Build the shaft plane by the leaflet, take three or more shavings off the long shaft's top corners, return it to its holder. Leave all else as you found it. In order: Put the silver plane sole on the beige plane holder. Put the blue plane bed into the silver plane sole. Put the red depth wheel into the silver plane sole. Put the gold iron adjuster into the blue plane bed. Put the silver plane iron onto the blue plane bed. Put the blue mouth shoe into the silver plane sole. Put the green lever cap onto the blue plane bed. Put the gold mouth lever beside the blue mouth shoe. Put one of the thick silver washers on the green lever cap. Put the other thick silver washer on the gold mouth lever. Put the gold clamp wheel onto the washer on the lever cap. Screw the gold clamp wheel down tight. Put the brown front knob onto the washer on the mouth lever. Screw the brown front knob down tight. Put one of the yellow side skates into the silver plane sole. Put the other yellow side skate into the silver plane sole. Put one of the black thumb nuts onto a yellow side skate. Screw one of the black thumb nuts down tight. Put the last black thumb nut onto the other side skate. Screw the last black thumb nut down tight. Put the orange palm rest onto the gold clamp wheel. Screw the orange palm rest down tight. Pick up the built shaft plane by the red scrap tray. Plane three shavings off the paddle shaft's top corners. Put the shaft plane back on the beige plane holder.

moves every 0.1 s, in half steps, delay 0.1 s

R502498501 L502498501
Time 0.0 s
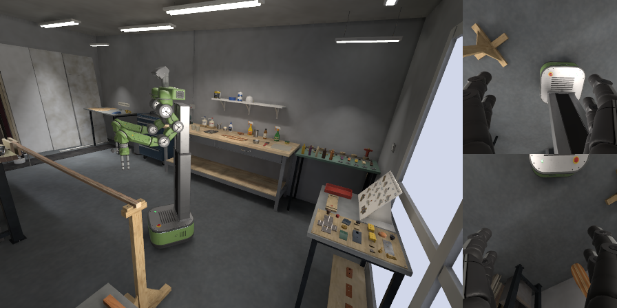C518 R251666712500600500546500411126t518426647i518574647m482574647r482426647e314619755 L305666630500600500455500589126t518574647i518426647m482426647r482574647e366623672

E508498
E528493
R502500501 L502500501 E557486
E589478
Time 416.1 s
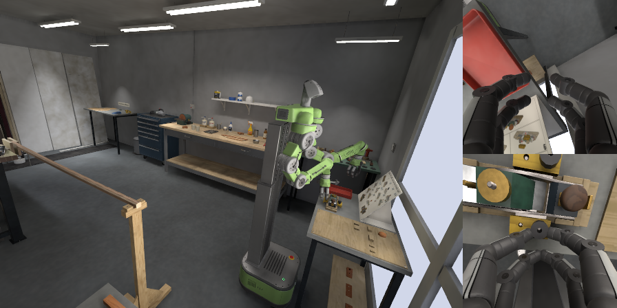C518 R687680581511599491465496407014t518485645i518515645m482505646r482496646e617634547 L772658644500600500589500546026t518521646i518479647m482479647r482521647e701622634

Ri497466480
Rt501520491i498473487m500470481r500530481
Rt500507498i499490497m500489495r500511495
Rt500499500i500500501m500501500r500499500
Ri500501500m500501500
Rt500499499i500501499m500501499r500499499
Rt500499499i500502499m500501499r500499499
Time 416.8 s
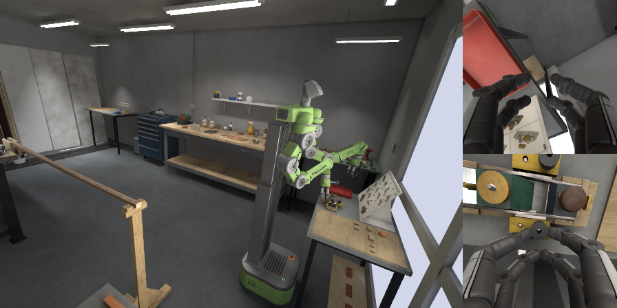C518 R688680581511599491464496407019t517482646i518517646m482508647r482494647e617634547 L772658644500600500589500546026t518521646i518479647m482479647r482521647e701622634

Rt501495500i500505500m500506500r500494500
Rt501492500i500509500m500513500r500487500
Rt501492500i500508501m500513500r500485500
Rt501497500i500504501m500510500r500489500
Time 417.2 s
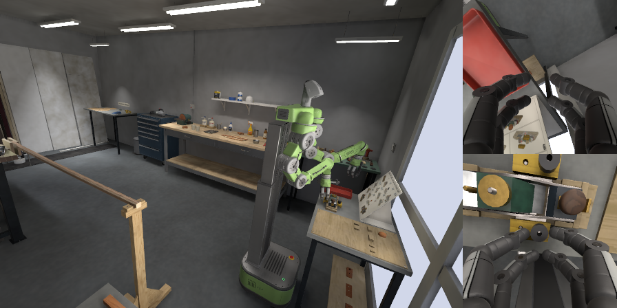C518 R688680581511599491464496407029t518477646i518522645m482513646r482489646e617634547 L773658644499600500589501546026t518521646i518479647m482479647r482521647e701622634

R496498500498496501500t500502501i500499501
R495498496493474504500t500504501i500497501
R498498492488450507500i500496500
R499500489483432510500
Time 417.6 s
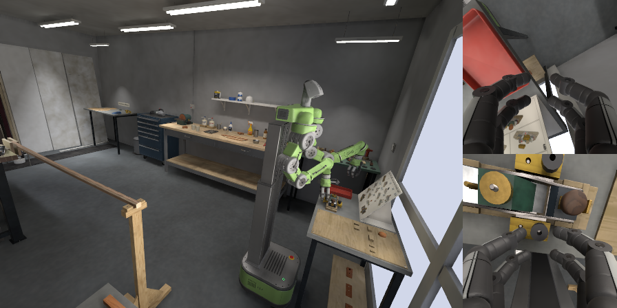C518 R688680580511599490472493404033t518476647i518525646m482522646r482478646e617633547 L772658644500600500589500546026t518521646i518479647m482479647r482521647e701622634

R498498488481422511500
R498498488483426510500
R499496491484438509500
R500498496491464505500
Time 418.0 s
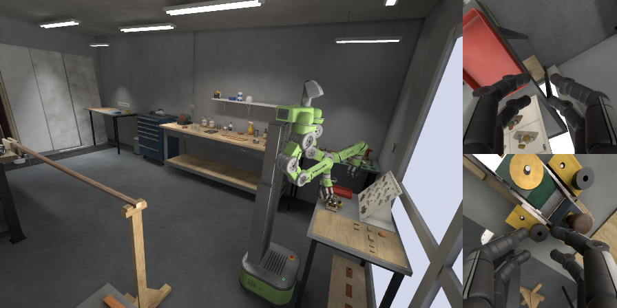C518 R688680578510598482526480406029t518477647i518522646m482523646r482478646e617630547 L773658644499600500589500546026t518521646i518479647m482479647r482521647e701622634

R499500498497488502500
hold
R497498499
Rt500503500i500498500m500498500r500502500
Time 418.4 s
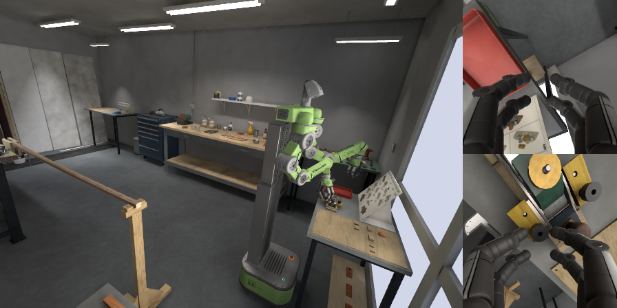C518 R689680577511597479542477412029t518477647i518522646m482523646r482478646e618628548 L772658644500600500589500546026t518521646i518479647m482479647r482521647e701622634

Rt500505500i500496500m500496500r500504500
Rt500505500r500504500
Rt500502500i500496500m500496500r500504500
Rt500500499i500501500m500496500r500504500
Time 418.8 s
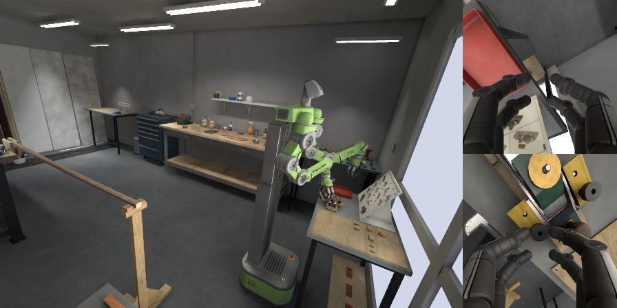C518 R688680577511597480542477412023t518480647i518520646m482520646r482481646e618628548 L772658644500600500589500546026t518521646i518479647m482479647r482521647e701622634

Rm500496500r500504500
Rm500496500r500504500
Rm500496500r500504500
Rt500499500m500496500r500504500
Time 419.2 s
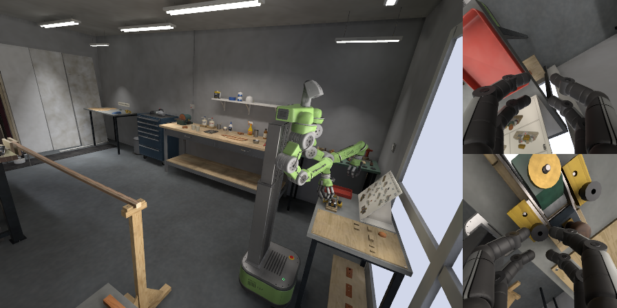C518 R688680577511597480542477412024t518480646i518520646m482515646r482485646e618628548 L772658644499600500589500546026t518521646i518479647m482479647r482521647e701622634

Rm500496500r500504500
Rm500496500r500504500
Rm500496500r500505500
Rm500496500r500505500
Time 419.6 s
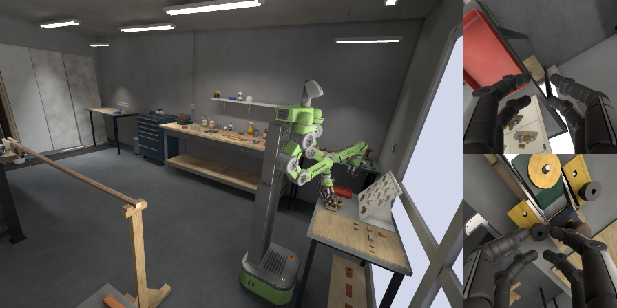C518 R688680577511597480542477412026t518479646i518520646m482511646r482490646e618628548 L772658644500600500589500546026t518521646i518479647m482479647r482521647e701622634

Rm500496500r500505500
Rm500496500
Rt500505499i500492498m500493497r500508497
Rt500517494i500476490m500478487r500523487
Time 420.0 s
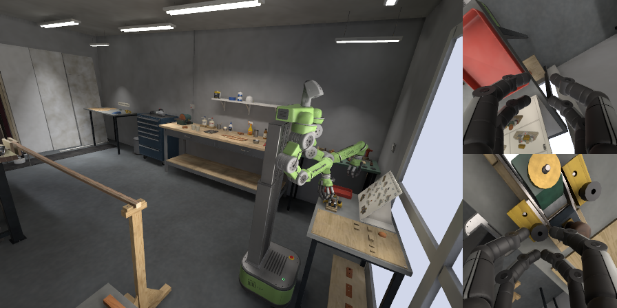C518 R688680577511597480542477412025t518479646i518520646m482508647r482494647e618628548 L772658644500600500589500546026t518521646i518479647m482479647r482521647e701622634

Rt500504501i500500501m500497500r500502500
Rt500508497i500488496m500486494r500514493
Rt500518492i500473487m500472484r500528483
Rt500527485i500461476m500462471r500539470
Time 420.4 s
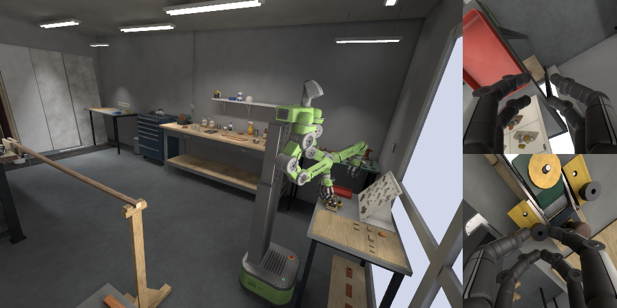C518 R688680577511597480542477412020t518482646i518518646m482506647r482495647e618628548 L772658644500600500589500546026t518521646i518479647m482479647r482521647e701622634

Ri500462477r500538471
R500498500501502497500t500526487i500461477m500462472r500539471
R499498503504514495500
R499496503506528494500
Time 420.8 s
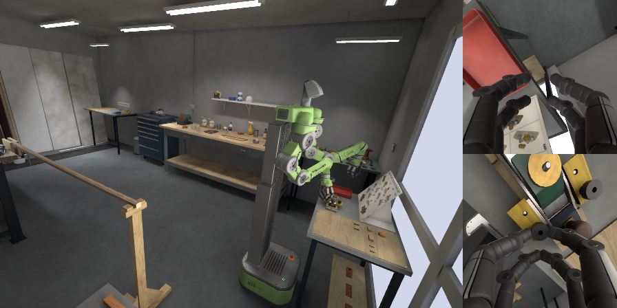C518 R688680577511597480540477411017t518484645i518517646m482505646r482496646e617629548 L772658644500600500589500546026t518521646i518479647m482479647r482521647e701622634

R500498504509538495500
R501498506509544492500
R501498506509542492500
R500498504509536492500
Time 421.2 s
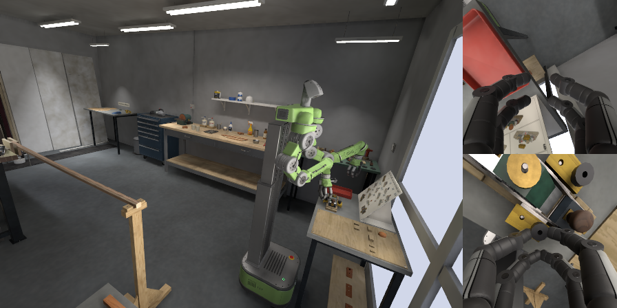C518 R688680579510598484512483402016t517484645i518516645m482505646r482496646e618630547 L772658644500600500589500546026t518521646i518479647m482479647r482521647e701622634

R498498501507522496500
hold
R497498499
hold
R497498499499502498500
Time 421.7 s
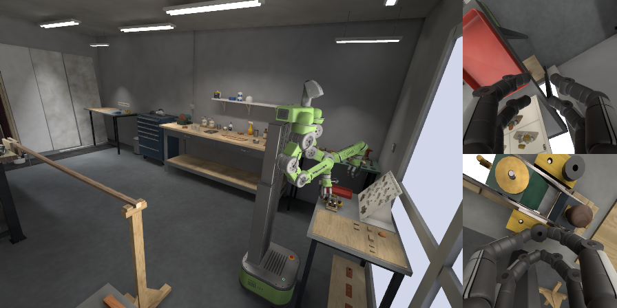C518 R688680579510599487499487401016t517484645i518516645m482505646r482496646e617631547 L772658644499600500589500546026t518521646i518479647m482479647r482521647e701622634

R498498501501514497500t502525487i499463478
R498498504504524495500
R498498504507528496500i499463478
R497498502507528496500i499463478
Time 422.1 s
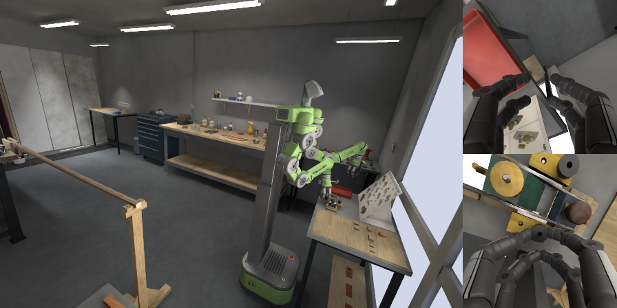C518 R688680580510599487488489401016t517484645i518516645m482505646r482496646e617632547 L773658644499600500589500546026t518521646i518479647m482479647r482521647e701622634

R497498502505518497500i499463477
Ri498463478
R497498499i498463478
Ri498463478
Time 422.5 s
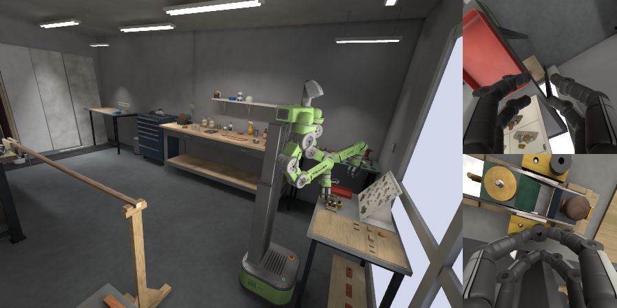C518 R688680580510599490478492403016t517484645i518516645m482505646r482496646e617633547 L772658644500600500589500546026t518521646i518479647m482479647r482521647e701622634

R499498498499506498500i498463478
R500498500502516496500i498463478
R498498501505526497500i498463478
R498498501507530496500i498463478
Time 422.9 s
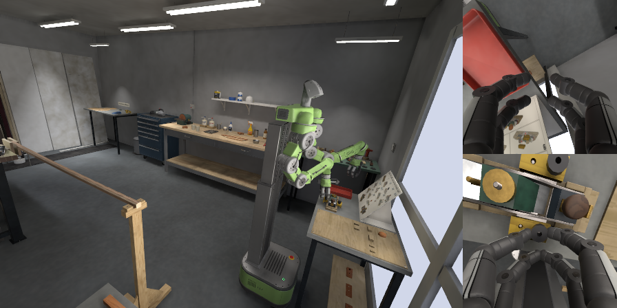C518 R688680581511599490472494404016t517484645i518516645m482505646r482496646e617633547 L772658644500600500589500546026t518521646i518479647m482479647r482521647e701622634

R498498501507528496500i498463478
R498498501505520497500i498463478
Ri498463478
Ri498463478
